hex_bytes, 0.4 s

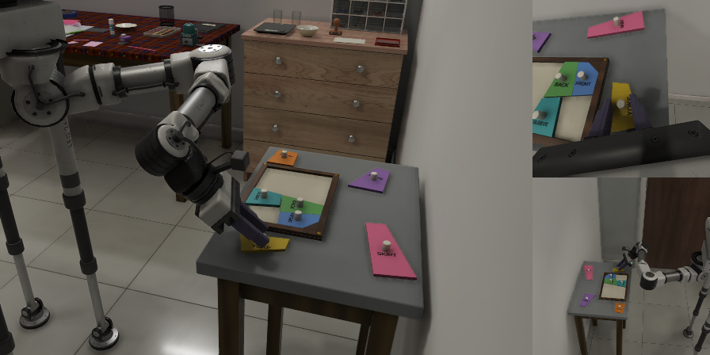R 6 474 673, 71 71 4, 5 0 -100, 29. Base. Camera 1262, 2 48 88, 100 -3 0

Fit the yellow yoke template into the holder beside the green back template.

8007FD834800800800FFF800800800
